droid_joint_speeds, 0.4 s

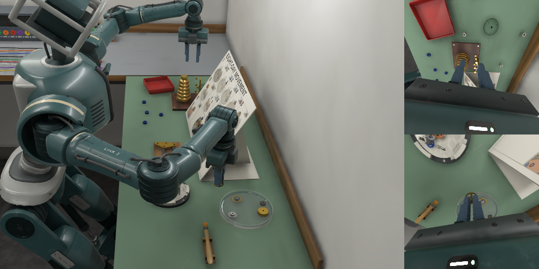R joints 90 37 -88 97 -90 91 -93, 477 -148 85, 1 0 -100, 45 89 1, 8. L joints 106 79 -91 88 93 -104 -87, 419 498 173, 0 -1 -100, 99 -12 1, 30. Torso joints 329. Base. Camera 329 -1206 935, 7 83 -55, 100 -5 5

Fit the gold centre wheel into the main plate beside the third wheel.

[0.12, 0.02, -0.01, 0.78, 0.13, 0.01, 1.94, 1.00, 0.02, -0.01, 0.01, -0.01, 0.00, -0.03, 0.00, 0.73, -0.009, 0.000, 0.000, 0.000]
